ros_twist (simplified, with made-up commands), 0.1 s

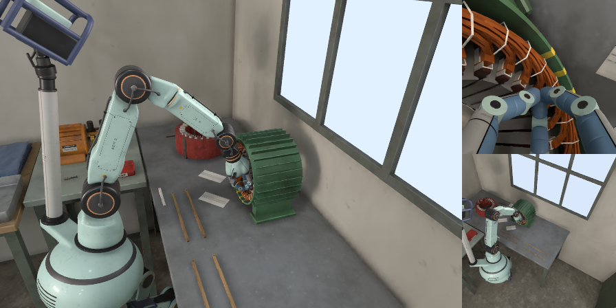R 401 -275 79, 31 -20 -93, 9 98 -18, 0, tips 0 -5 147, 6 5 148, -6 4 148. Base. Camera -467 -828 810, 70 51 -50, 60 -80 2

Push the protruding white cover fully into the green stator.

twist: {linear: {x: -0.033, y: 0.018, z: 0.005}, angular: {x: 0.04, y: 0.05, z: 0.00}}
gripper: {position: 0.000}
thumb: {thumb_x: 0.000, thumb_y: 0.018, thumb_z: -0.012}
index: {index_x: -0.019, index_y: -0.013, index_z: -0.017}
middle: {middle_x: 0.019, middle_y: -0.008, middle_z: -0.014}
cmd_vel: {linear: {x: 0.000, y: 0.000}, angular: {z: 0.00}}
